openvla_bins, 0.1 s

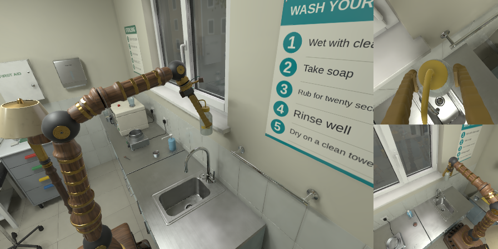R 111 -27 1039, 50 75 43, 5 47 -88, 77. Camera 1083, -8 -88 -47

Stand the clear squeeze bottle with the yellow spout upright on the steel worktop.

130 147 123 127 128 127 135
